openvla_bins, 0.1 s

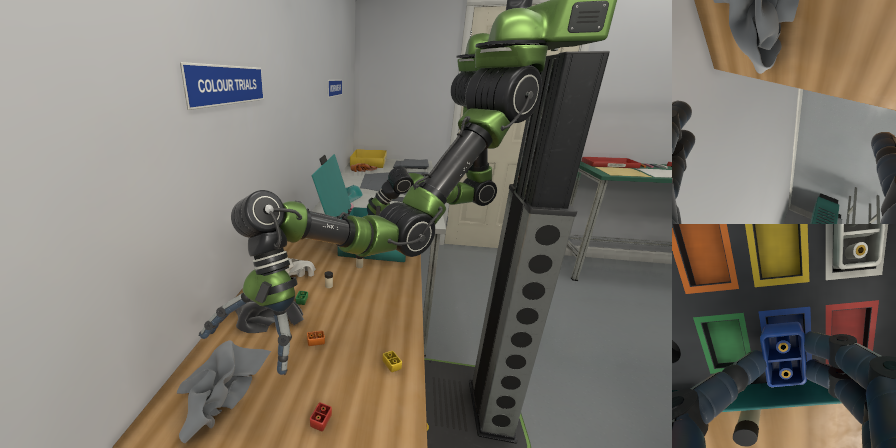R 161 46 1333, 1 92 39, 98 7 -19, 25, tips 0 -21 145, 12 21 147, -12 21 147. L -160 217 615, -40 91 9, 91 41 -12, 126, tips 0 75 145, 12 -74 147, -12 -74 147. Base. Camera 1494, 0 -92 -38

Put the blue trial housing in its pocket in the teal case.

128 129 129 128 128 128 20 128 128 128 128 128 128 128 128 128 128 128 128 128 128 128 255 128 128 128 128 128 128 128 128 128 128 128 128
